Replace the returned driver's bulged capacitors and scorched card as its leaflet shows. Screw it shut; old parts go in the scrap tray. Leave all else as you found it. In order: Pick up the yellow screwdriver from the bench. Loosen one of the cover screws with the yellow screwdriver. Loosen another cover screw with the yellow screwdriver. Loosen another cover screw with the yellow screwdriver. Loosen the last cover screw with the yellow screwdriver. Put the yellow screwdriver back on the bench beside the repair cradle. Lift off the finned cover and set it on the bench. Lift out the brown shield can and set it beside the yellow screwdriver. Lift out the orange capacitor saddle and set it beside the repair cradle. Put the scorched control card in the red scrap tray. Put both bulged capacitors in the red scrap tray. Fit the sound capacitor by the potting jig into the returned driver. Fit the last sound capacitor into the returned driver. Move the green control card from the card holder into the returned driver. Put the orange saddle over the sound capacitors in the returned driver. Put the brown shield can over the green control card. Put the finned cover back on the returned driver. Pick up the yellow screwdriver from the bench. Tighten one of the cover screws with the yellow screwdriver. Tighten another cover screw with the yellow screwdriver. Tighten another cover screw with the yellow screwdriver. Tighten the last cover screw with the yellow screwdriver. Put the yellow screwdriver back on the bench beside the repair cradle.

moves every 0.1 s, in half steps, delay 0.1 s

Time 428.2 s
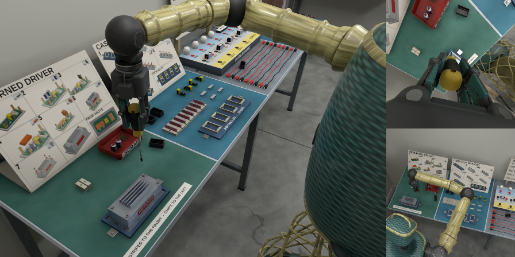C539 R458620413500600500599500488031e529575508

R481500576502458501500e529508532
R482500574500460500500e531508533
R486498569500458500500e529508530
R488498556502458501500e521500520
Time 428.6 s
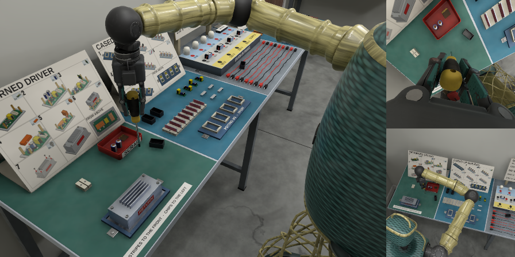C539 R454620429500600500598500519031e536577516

R492500540502458501500e515500514
R494508525500458500500e511508512
R499534509500458500500e504520505
R500560500500458500500
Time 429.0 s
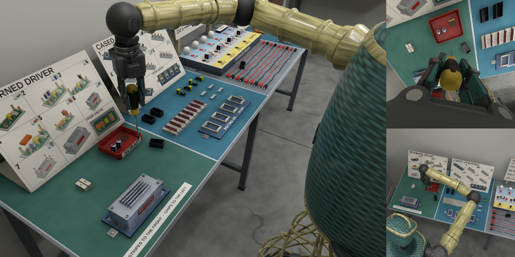C539 R453622437500600500587500549031e540578519

R500566500500458500500e501538503
R500556500500458500500e502530504
R504550498500460500500
R503538499501458503500e502520501
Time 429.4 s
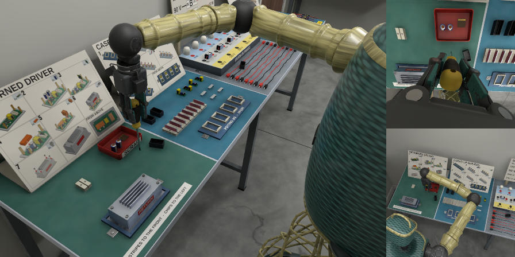C539 R453635437501600500568499573031e540585520

R501524498499458502500e502514501
R508516498500464500500e502510501
R522508495500480500500e509504508
R538510488e513510510
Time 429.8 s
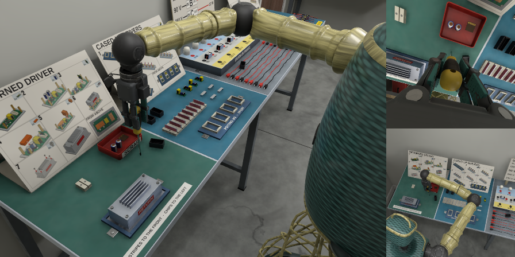C539 R454640436499600500545500589031e541588520

R553516479e514514511
R565524472e513510510
R569534468e513516510
R568544470e508522505
